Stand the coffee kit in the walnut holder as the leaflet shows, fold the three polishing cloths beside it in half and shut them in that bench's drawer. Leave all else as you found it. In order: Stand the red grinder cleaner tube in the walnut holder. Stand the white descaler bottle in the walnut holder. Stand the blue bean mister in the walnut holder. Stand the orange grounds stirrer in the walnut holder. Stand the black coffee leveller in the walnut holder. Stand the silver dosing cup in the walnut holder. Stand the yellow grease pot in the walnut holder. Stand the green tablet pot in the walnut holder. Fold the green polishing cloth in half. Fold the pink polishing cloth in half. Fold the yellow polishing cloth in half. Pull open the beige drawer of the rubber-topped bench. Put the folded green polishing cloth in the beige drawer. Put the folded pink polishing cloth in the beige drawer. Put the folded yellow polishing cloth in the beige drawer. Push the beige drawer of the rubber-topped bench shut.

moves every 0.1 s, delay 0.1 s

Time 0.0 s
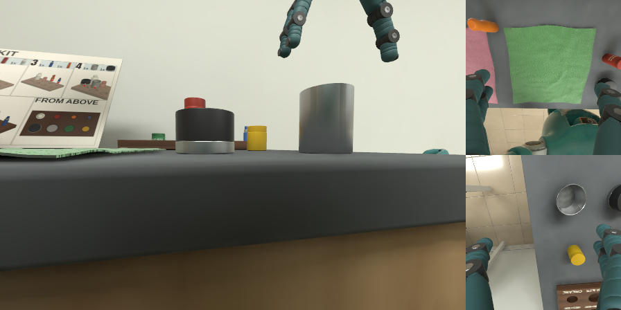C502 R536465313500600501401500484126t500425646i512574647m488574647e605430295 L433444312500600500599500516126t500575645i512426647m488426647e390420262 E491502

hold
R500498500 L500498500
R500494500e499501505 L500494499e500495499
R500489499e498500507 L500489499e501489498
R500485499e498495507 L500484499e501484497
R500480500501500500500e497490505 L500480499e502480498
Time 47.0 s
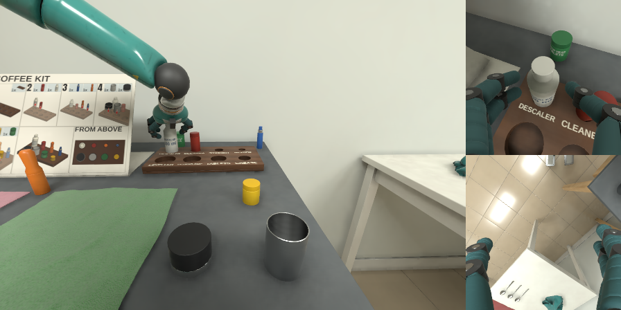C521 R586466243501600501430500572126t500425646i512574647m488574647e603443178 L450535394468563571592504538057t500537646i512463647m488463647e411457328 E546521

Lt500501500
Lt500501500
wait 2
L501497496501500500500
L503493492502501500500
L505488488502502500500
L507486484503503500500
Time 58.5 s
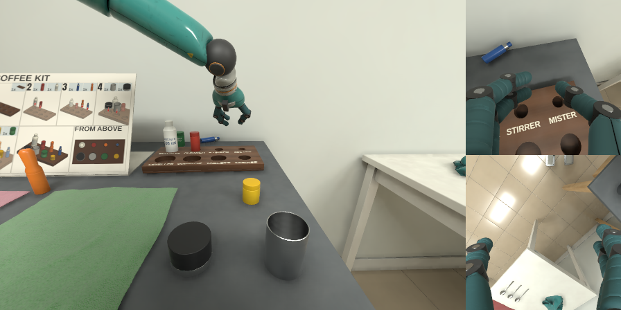C521 R586466243501600501430500572126t500425646i512574647m488574647e603443178 L501527402514572568597504476030t500524646i512477647m488477647e431453334 E546521

L491495506490512505500t500503500i500497500m500497500
L492495505491512505500
L492494505491512505500t500502500i500498500m500498500
L493495504493510505500
L495497503494508504500t500501500m500499500
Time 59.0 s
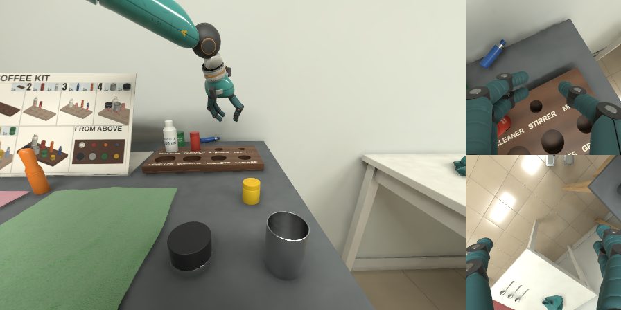C521 R586466243501600501430500572126t500425646i512574647m488574647e603443178 L496524405521584550588505454038t500528646i512473647m488473647e427451333 E546521

L497499502496506503500
L498499501497504502500
hold
hold
hold
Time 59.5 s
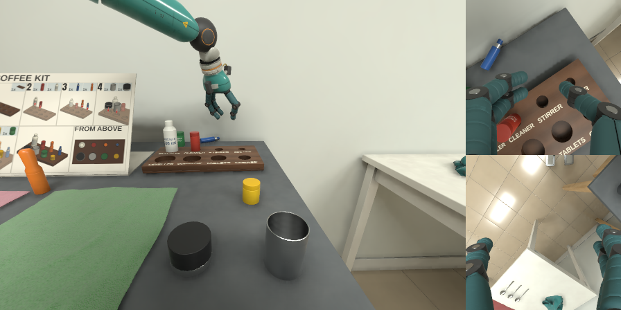C521 R586466243501600501430500572126t500425646i512574647m488574647e603443178 L495523406522588542583506445039t500529646i512472647m488473647e428451333 E546521

hold
L499500500
L495500499 B501500498
L488500498500499500500 B503500494
L482500498500497500500 B505500490
L479501497500497500500e484494494 B507500488
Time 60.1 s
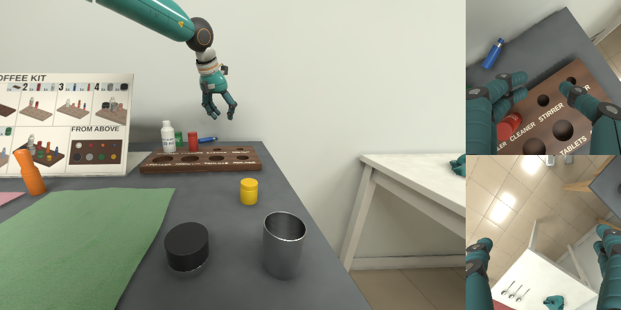C521 R586466243501600501430500572126t500425646i512574647m488574647e603443179 L491523405521588542584506446039t500529646i512472647m488473647e426451332 E546521

L476501496500497500500 B508500486
L474500494500497500500 B509500485
L474499494500497500500 B508500485
L477500495500497500500 B507500486
L482500495 B506500489
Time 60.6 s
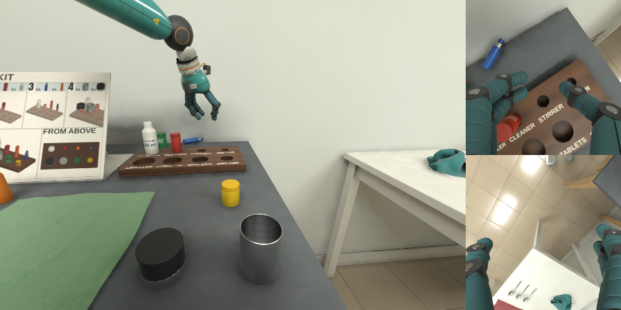C521 R586466243501600501430500572126t500425646i512574647m488574647e603442179 L478522403519588544587506451039t500529646i512472647m488473647e415449328 E546521

L488500496 B504500493
L494500499500499500500 B502500497
L498500500
hold
hold
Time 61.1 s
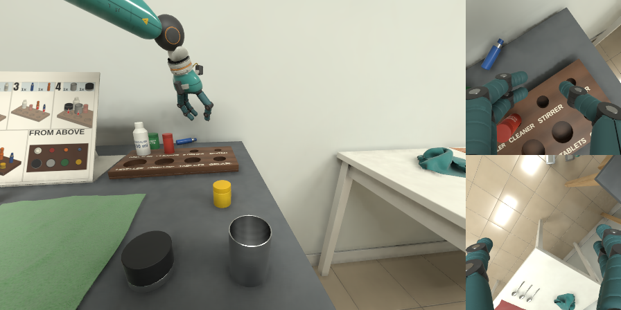C521 R586466243501600501430500572126t500425646i512574647m488574647e603443178 L473523402518588544588506453039t500529646i512472647m488473647e411449327 E546521

L500500500
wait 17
L499500500
L498500499 B499501498
L496500498500499500500 B499503495
L493500498500498500500 B498505492
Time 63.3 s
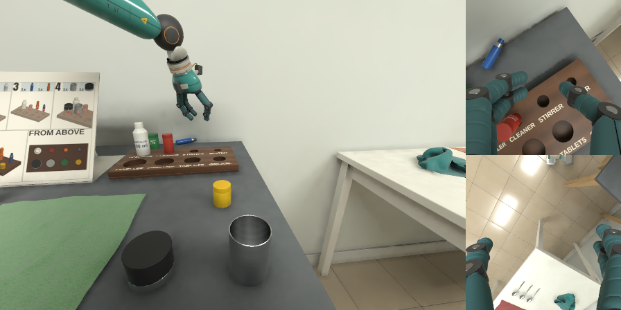C521 R586466243500600501430500572126t500425646i512574647m488574647e603442179 L473523401518588544588506453039t500529646i512472647m488473647e411449326 E546521

L490500498500497500500 B497506489
L488501496500497500500 B496507486
L487500494500497500500 B496509484
L486500494500496500500 B496510482
L484501495500496500500 B495511480
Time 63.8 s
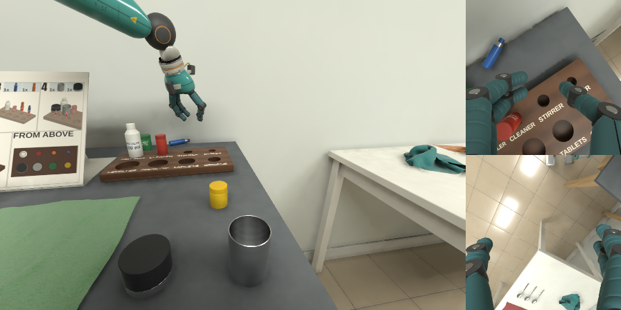C521 R586466243500600501430500572126t500425646i512574647m488574647e604443179 L467522399515588545590506458039t500529646i512472647m488473647e406449324 E546521

L484501494500496500500 B495511479
L483500492500495500500 B495512478
L483499491500495500500 B494513477
L483501491499496500500 B494513477
L482501492499496500500 B494512478
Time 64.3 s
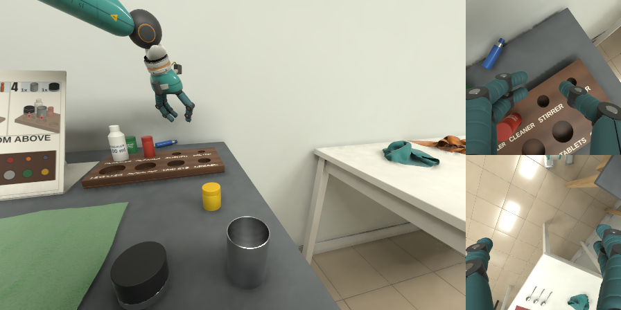C521 R586466243500600501430500572126t500425646i512574647m488574647e604442179 L458522395512588547594506465039t500529646i512472647m488473647e400448319 E546521

L484500492500495500500 B495511478
L486500491500496500500 B495511479
L487500492500496500500 B495511481
L487500493500496500500 B496510483
L489500494500497500500 B496508485
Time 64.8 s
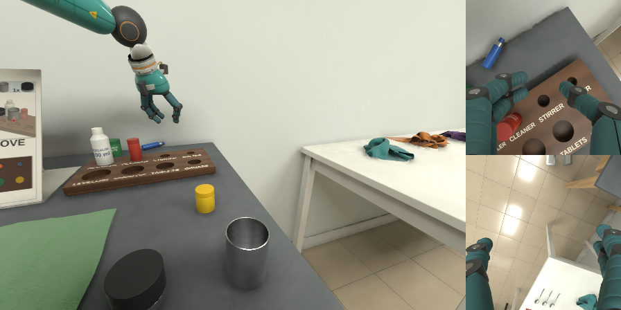C521 R586466243500600501430500572126t500425646i512574647m488574647e604443179 L450523391508588547596506473039t500529646i512472647m488473647e394449314 E546521

L492500494500498500500 B497507487
L494499495500498500500 B497505490
L495500497 B498504492
L497500498500499500500
L499500499 B500501499
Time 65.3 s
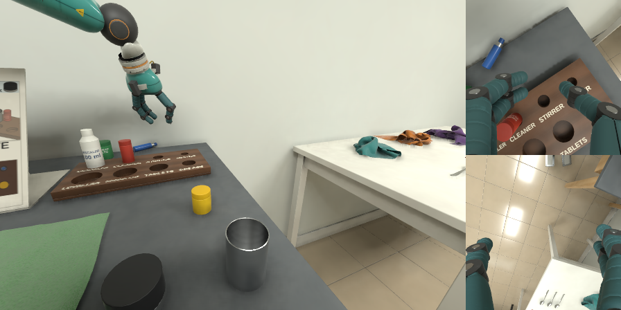C521 R586466243501600501430500572126t500425646i512574647m488574647e603443179 L446523388506588547597506476039t500529646i512472647m488473647e390449312 E546521

hold
hold
hold
L495502503499501501500
L491504506498503501500
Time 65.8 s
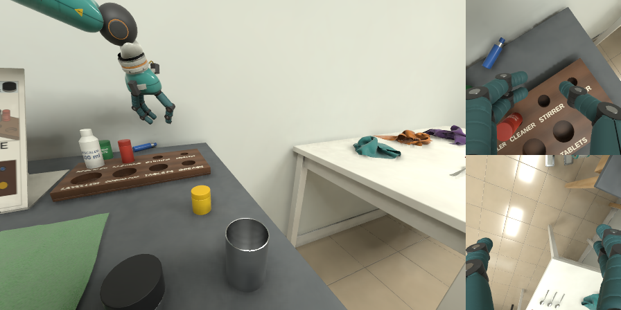C521 R586466243501600501430500572126t500425646i512574647m488574647e603443178 L445523388506588547597506476039t500529646i512472647m488473647e390449312 E546521

L486506509497504502500
L480507512496505503500t500499500i500501500
L476509515495507504500
L472511518494509504500m500502500
L470513519493510505500m500501500
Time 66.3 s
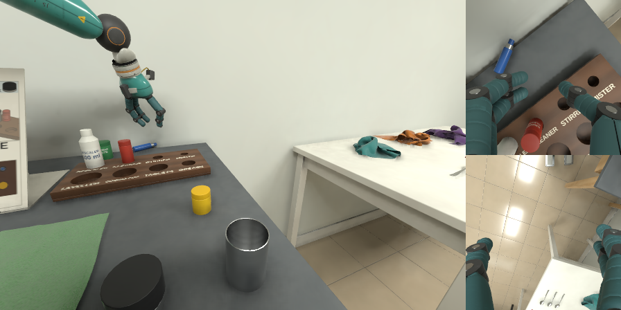C521 R586466243501600501430500572126t500425646i512574647m488574647e603442178 L437526394506591541594509468038t500528646i512473647m488473647e391449313 E546521

L469513519494510506500t500498500i500501500m500502500
L470513519494509506500t500499500m500500499
L471513519495508506500
L478515516497507504500
L484518513498504503500
